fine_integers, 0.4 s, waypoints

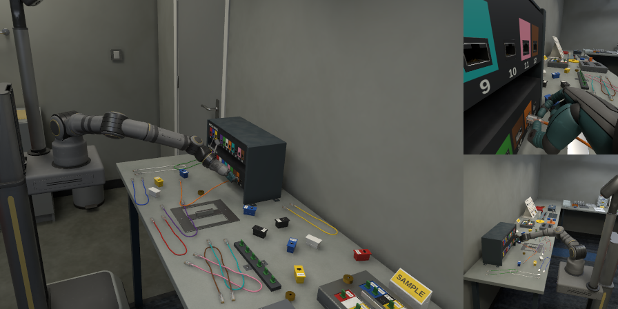R 638 -354 80, 68 -6 -73, -5 -100 4, 2, tips 15 28 91, 16 47 92, 6 37 54. Base. Camera 16 -1530 706, 42 83 -36, 90 -44 5
63836,-35366,7968,28679,-409,11330,162,1512,2794,9055,1619,4737,9175,563,3694,5422,0,0,0

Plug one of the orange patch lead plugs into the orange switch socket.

64948,-35357,7794,28681,-409,11321,0,1810,5094,7554,2019,2787,7675,562,3742,5300,9,16,0
